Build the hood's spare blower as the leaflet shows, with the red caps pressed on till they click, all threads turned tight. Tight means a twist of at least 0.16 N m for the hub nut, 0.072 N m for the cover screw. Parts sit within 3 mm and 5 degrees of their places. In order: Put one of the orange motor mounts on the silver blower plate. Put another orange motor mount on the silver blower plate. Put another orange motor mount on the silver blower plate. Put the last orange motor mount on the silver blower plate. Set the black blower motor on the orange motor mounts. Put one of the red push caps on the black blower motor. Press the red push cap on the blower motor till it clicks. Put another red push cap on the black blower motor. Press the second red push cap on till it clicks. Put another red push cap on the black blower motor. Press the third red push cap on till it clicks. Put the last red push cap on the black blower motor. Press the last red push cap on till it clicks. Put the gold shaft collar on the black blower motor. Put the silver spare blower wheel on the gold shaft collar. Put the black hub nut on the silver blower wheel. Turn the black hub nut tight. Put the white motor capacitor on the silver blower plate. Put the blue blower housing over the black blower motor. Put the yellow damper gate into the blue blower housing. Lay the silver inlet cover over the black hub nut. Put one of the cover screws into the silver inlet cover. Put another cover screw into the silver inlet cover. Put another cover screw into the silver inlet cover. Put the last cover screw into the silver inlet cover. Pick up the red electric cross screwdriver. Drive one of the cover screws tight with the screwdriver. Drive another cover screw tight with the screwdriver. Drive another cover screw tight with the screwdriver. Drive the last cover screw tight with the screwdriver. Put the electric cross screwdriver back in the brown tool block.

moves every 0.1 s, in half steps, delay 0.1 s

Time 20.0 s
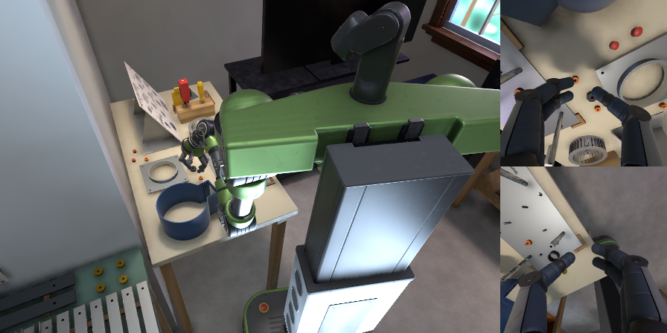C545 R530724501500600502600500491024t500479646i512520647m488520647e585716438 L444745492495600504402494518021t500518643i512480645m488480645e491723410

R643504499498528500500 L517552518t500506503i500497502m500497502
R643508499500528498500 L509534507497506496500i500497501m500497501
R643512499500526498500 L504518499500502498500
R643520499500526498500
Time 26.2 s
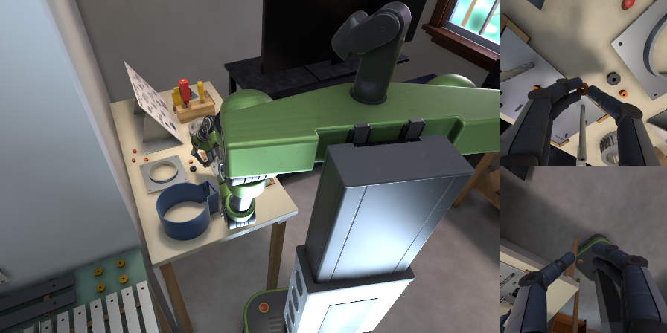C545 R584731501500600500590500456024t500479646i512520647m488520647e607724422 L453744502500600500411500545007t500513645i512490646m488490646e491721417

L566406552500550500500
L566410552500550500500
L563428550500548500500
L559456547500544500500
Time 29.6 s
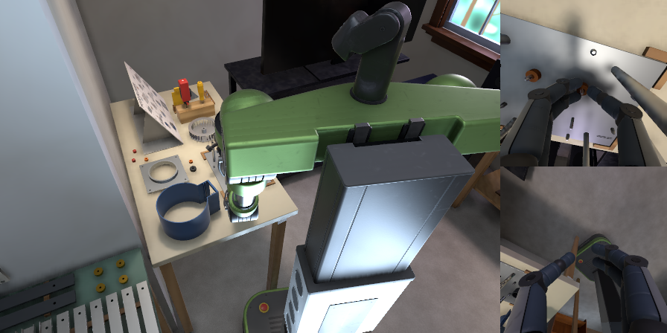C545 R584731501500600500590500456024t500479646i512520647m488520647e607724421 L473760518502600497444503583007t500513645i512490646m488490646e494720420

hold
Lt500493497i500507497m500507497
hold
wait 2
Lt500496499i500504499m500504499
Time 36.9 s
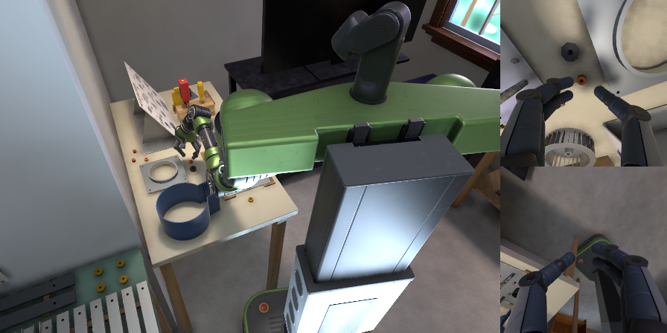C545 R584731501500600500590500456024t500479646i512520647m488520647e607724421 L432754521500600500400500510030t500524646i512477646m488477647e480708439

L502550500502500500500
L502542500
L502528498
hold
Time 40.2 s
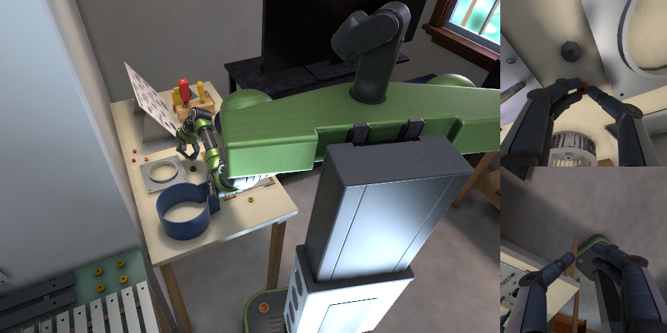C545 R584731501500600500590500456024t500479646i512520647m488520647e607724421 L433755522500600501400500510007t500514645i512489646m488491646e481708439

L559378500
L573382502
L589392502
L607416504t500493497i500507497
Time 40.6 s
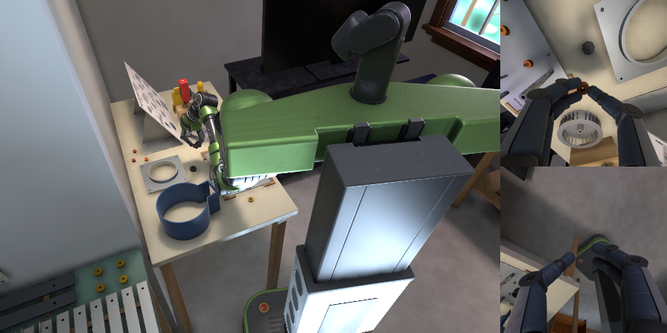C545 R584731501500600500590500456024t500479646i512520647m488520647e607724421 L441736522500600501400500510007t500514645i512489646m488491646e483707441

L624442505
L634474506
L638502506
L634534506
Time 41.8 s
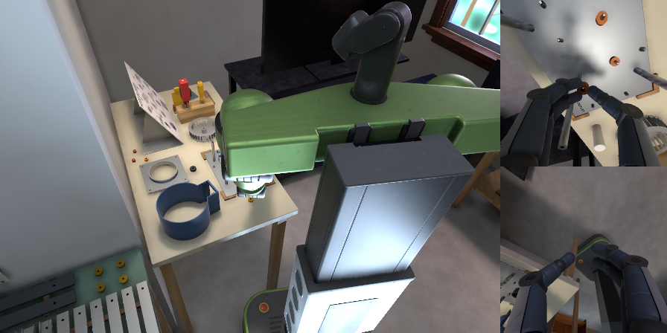C545 R584731501500600500590500456024t500479646i512520647m488520647e607724421 L489749525499600500401499511007t500514645i512489646m488491646e502711438

L502520498
hold
hold
hold
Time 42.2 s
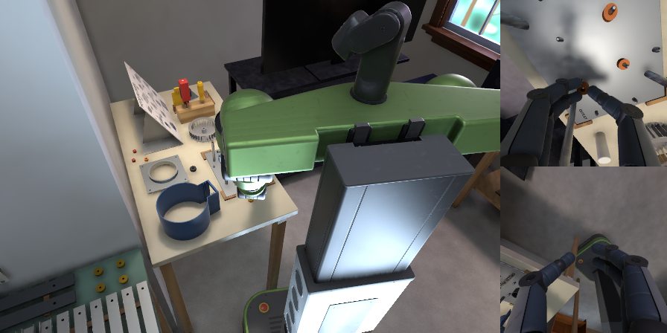C545 R584731501500600500590500456024t500479646i512520647m488520647e607724421 L490753525500600500401500511007t500514645i512489646m488491646e503711437

L500504500501500496500
L500506500501500494500
L500508500503500492500
L498510500503500492500
L500508500
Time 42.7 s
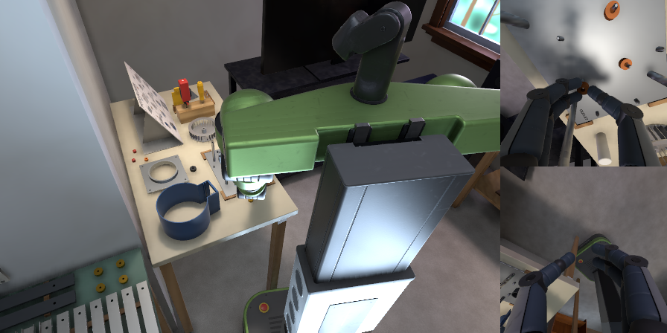C545 R584731501500600500590500456024t500479646i512520647m488520647e607724421 L490754525502600501401502511007t500514645i512489646m488491646e502711437

hold
L500506498
L500508498
L500512498
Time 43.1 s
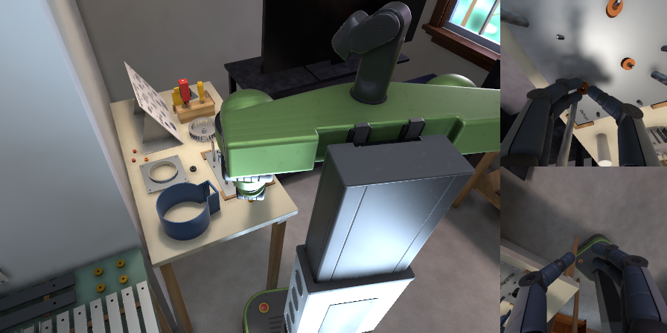C545 R584731501500600500590500456024t500479646i512520647m488520647e607724421 L490755526505600502401505511007t500514645i512489646m488491646e501712437

L500516498
L500522498
L500526498
L500528498t500493498i500507497m500507497
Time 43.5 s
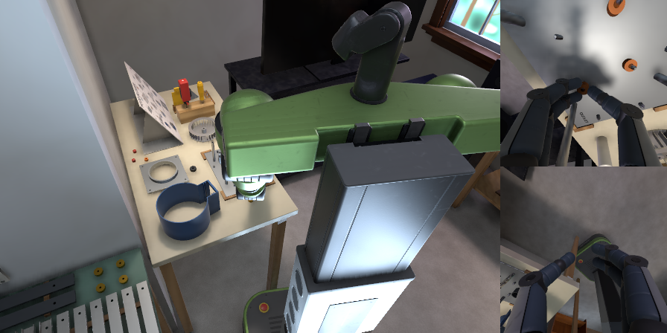C545 R584731501500600500590500456024t500479646i512520647m488520647e607724421 L490757526505600502401505511007t500514645i512489646m488491646e501712437

L500528498
hold
L500512498
hold
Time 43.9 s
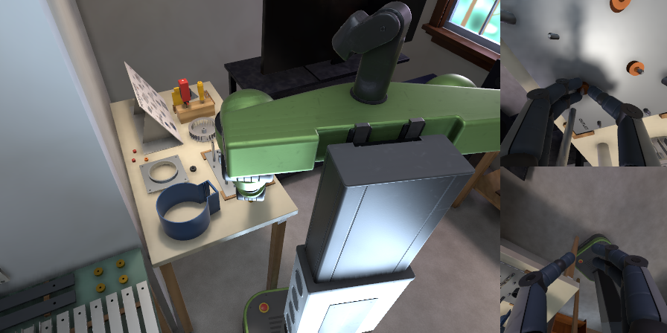C545 R584731501500600500590500456024t500479646i512520647m488520647e607724421 L490761526505600502401505511006t500514645i512489646m488492646e501712436

hold
hold
hold
Lt500497499i500504499m500504499
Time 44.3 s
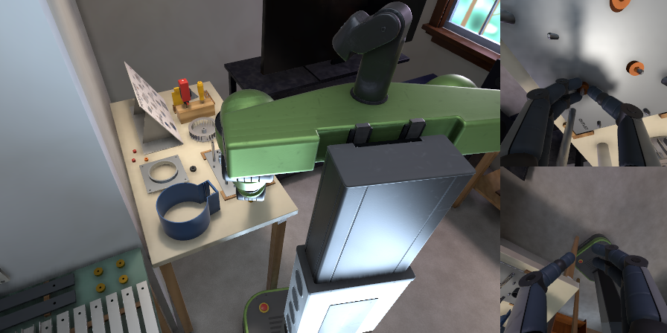C545 R584731501500600500590500456024t500479646i512520647m488520647e607724421 L490761526504600502401504511006t500514645i512489646m488491646e501712436

Lt500501500i500501500m500501500
Lt500502500i500499500m500499500
Lt500503500i500497499m500497499
Lt500504500i500496499m500496499
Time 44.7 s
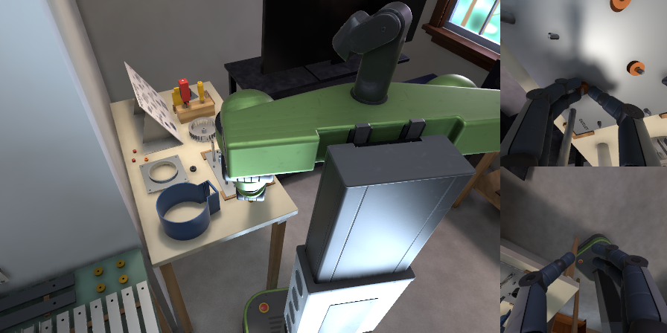C545 R584731501500600500590500456024t500479646i512520647m488520647e607724421 L490761526504600502401504511009t500515644i512487646m488490647e501712436

Lt500508501i500494500m500491500
Lt500509502i500494501m500491501
Lt500510503m500494501
L500506498t500510502
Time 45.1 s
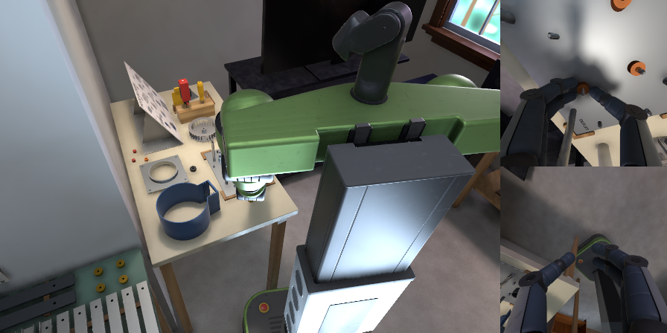C545 R584731501500600500590500456024t500479646i512520647m488520647e607724421 L490761526505600502401504511019t500518644i512481646m488481647e501712436

Lt500510502
Lt500510502
hold
Lt500508502
hold
Lt500507503
L497502496t500510502i500497500m500497499
L497490496t500510502m500497500
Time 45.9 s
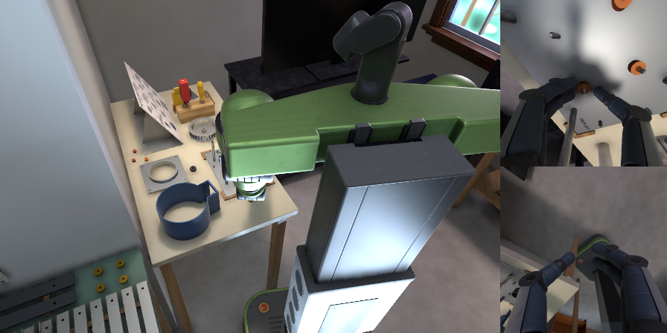C545 R584731501500600500590500456024t500479646i512520647m488520647e607724422 L490761526504600502401504511026t500524645i512480646m488480647e502712437

L497476496t500509502
L498458498
L500442498t500495499
L500428498t500492498
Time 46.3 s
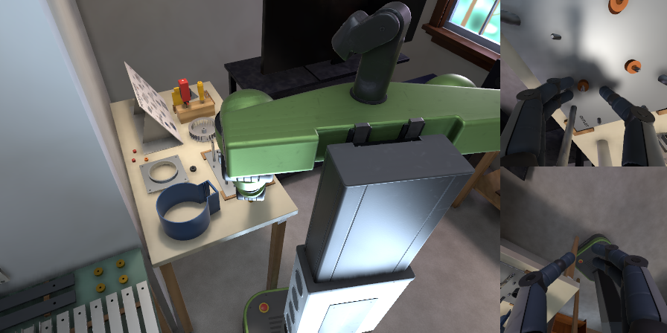C545 R584731502500600500590500456024t500479646i512520647m488520647e607724422 L490758526505600502401504511038t500533647i512478647m488478647e501712437

L497424494t500492498
L488424489
L470440474t500498500
L443462453500502500500
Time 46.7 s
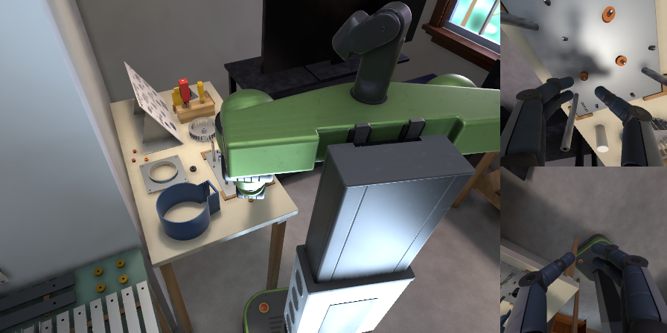C545 R584731501500600500590500456024t500479646i512520647m488520647e607724421 L490746525505600502401505511030t500525645i512477647m488478647e501711438

L418484432500504500500
L400496417498506502500
L391500410498506502500
L386500406498506502500
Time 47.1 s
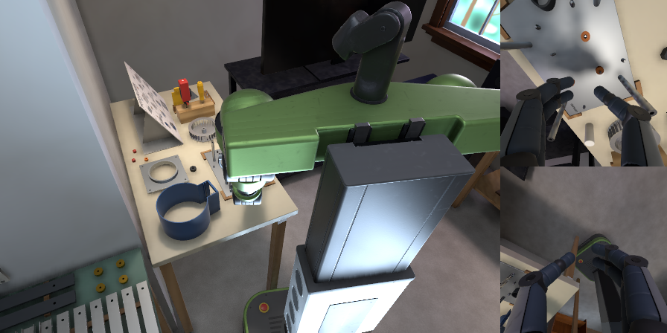C545 R584731501500600500590500456024t500479646i512520647m488520647e607724421 L479742517505600502401505512030t500524646i512477647m488478647e497715432

L384502407500506502500
L384502407
L380502415501506504500
L373500428499506504500
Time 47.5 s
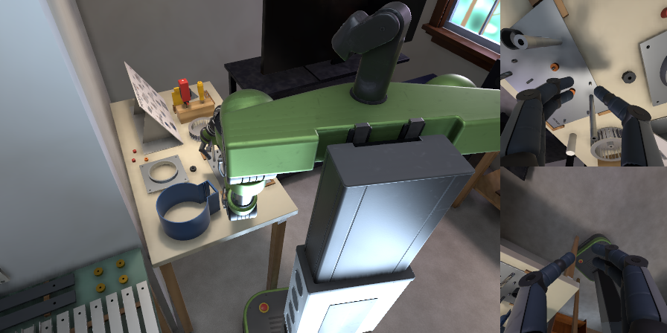C545 R584731501500600500590500456024t500479646i512520647m488520647e607724421 L461742502504600502401504516030t500524646i512477647m488478647e493719420

L366502449499506504500
L362502476498506502500
L359502505498506502500
L363500533500506502500
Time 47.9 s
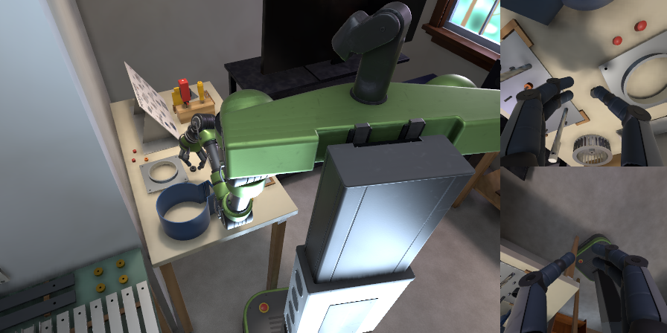C545 R584731501500600500590500456024t500479646i512520647m488520647e607724422 L441742493503600501402503519030t500524646i512477647m488478647e487720416

L368500552501506504500
L372500568
L375500573501504504500
L377498579501504504500
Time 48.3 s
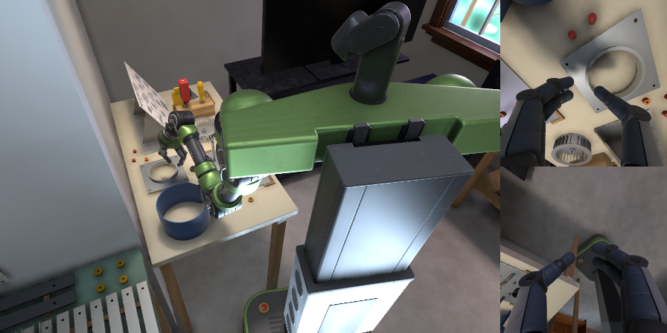C545 R584731501500600500590500456024t500479646i512520647m488520647e607724422 L419742500502600500402502522030t500524646i512477647m488478647e477715425

L377498579501506504500
L378498581
L381500579500506502500
L389500574
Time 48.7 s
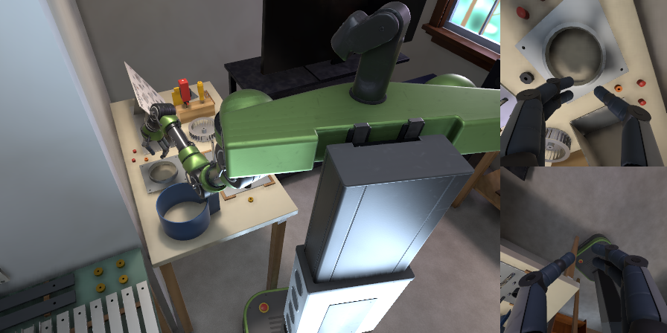C545 R584731501500600500590500456024t500479646i512520647m488520647e607724421 L399742512501600500403501524030t500524646i512477647m488478647e464703438

L406498563502504502500
L432498548
L458496530503502504500
hold
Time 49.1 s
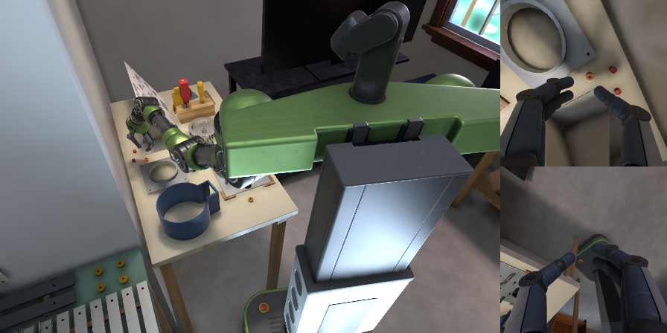C545 R584731501500600500590500456024t500479646i512520647m488520647e607724421 L383742523501600499404501526030t500524646i512477647m488478647e452685449

hold
L500500502
hold
hold
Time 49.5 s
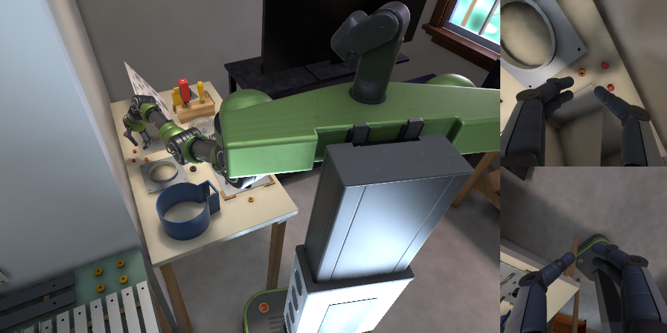C545 R584731501500600500590500456024t500479646i512520647m488520647e607724421 L380742525500600500404500527030t500524646i512477647m488478647e450680451

hold
R502506498 L504504497
R502520498e499516506 L504516497e498512502
R502538498e501534504 L504536497e498530502
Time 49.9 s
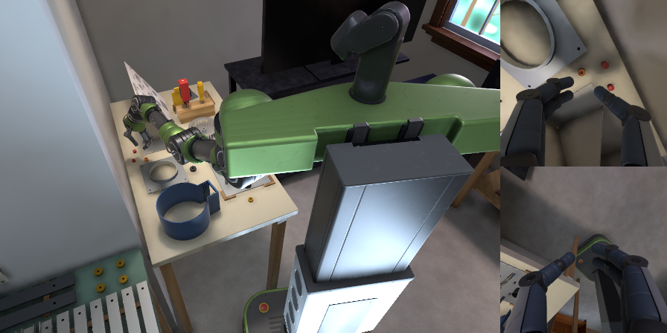C545 R584732501500600500590500456024t500479646i512520647m488520647e607724421 L380742525500600500404500527030t500524646i512477647m488478647e450680452

R502554500e501550504 L502552498e499544504
R502560500e499556506 L502558498e499550504
R502554500e499556508 L502550500e498552502
R502538498e499540510 L502534498e498538502
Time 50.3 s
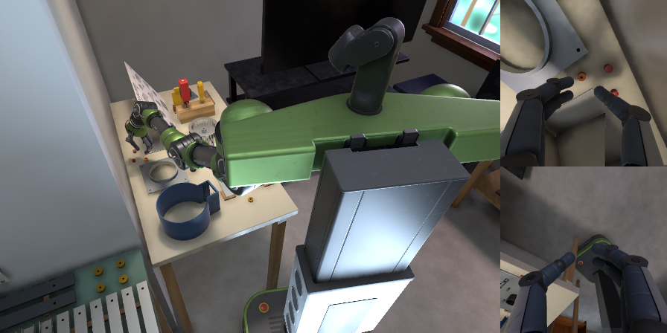C545 R584739501500600500590500456024t500479646i512520647m488520647e607730421 L380750525500600500404500527030t500524646i512477647m488478647e450686452

hold
R502506498
hold
hold
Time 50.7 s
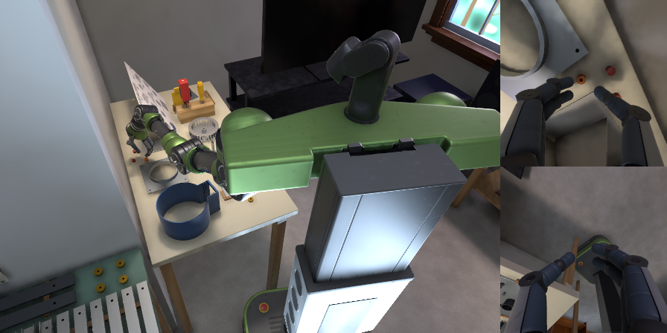C545 R584743501500600500590500456024t500479646i512520647m488520647e607735421 L380753525500600500404500527030t500524646i512477647m488478647e450691451

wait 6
L504498497
hold
hold
hold
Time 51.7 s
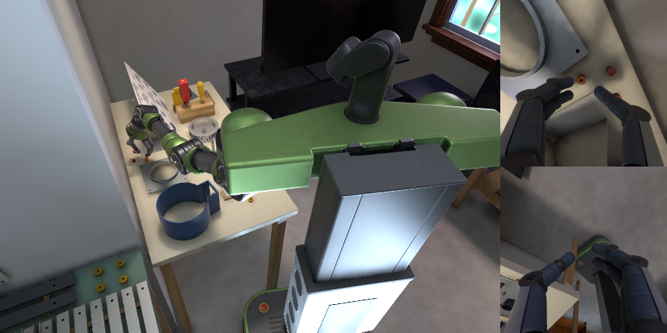C545 R584743501500600500590500456024t500479646i512520647m488520647e607735421 L380753525500600500404500527030t500524646i512477647m488478647e450692451

L504510499
L504524499
L504540499500500498500
L504548499
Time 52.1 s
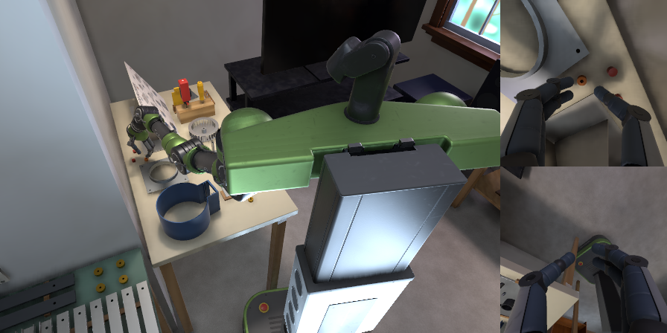C545 R584743501500600500590500456024t500479646i512520647m488520647e607735421 L380755525500600500404500527030t500524646i512477647m488478647e450692451

L502548500
L502540500
L502526500
hold
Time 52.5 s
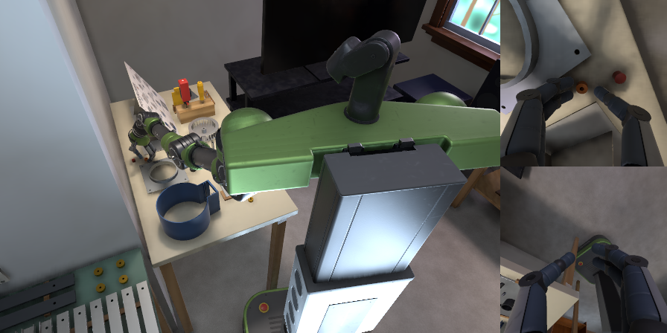C545 R584743501500600500590500456024t500479646i512520647m488520647e607735421 L380762525501600500404501527030t500524646i512477647m488478647e449687453

hold
hold
Lm500499500
hold
Lt500497500i500504500m500504500
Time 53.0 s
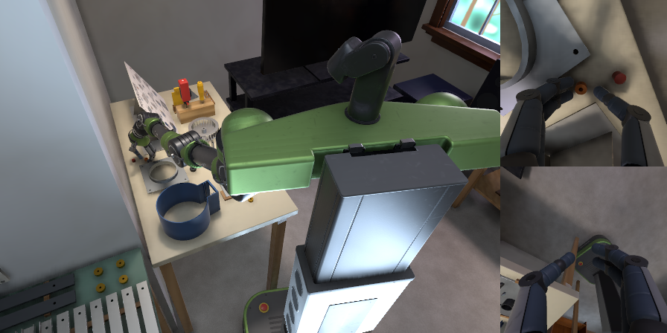C545 R584743501500600500590500456024t500479646i512520647m488520647e607735421 L380762525500600500404500527029t500523645i512477646m488477647e448686454

Lt500496500i500505500m500505500
Lt500496500
Lt500496500i500505500m500505500
Lt500496500i500505500m500505500
Lt500495500i500505500m500505500
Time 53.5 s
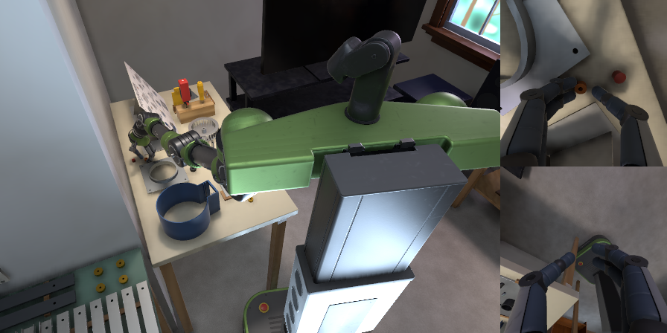C545 R584743501500600500590500456024t500479646i512520647m488520647e607735421 L380762526500600500404500527021t500520645i512482646m488482647e448686454

Li500505500m500505500
Lt500495500i500505500m500505500
Lt500495500i500505500m500505500
Lt500495500i500505500m500505500
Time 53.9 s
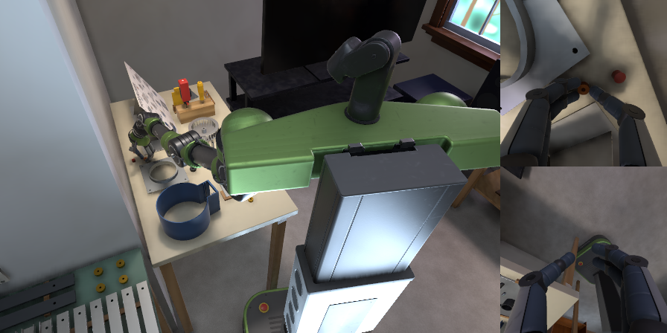C545 R584743501500600500590500456024t500479646i512520647m488520647e607735421 L380762526500600500404500527012t500516645i512488647m488488647e448686454

Lt500501500i500500499m500505500
R502502500 Lt500498499i500502499m500502499
Lt500494498i500504498m500503498
Lt500490497i500507498m500504498
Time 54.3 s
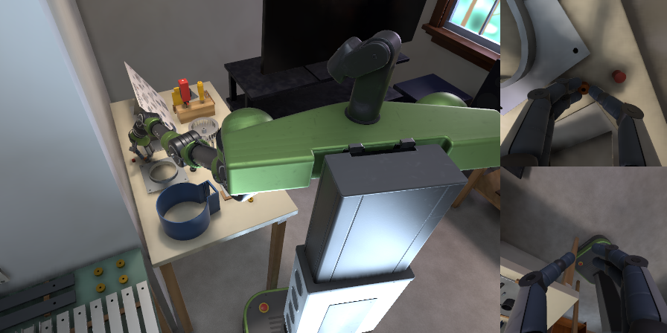C545 R584743501500600500590500456024t500479646i512520647m488520647e607735421 L380762526500600500404500527009t500516646i512489647m488491647e448686454

Lm500505498
Lt500491497m500506498
hold
hold
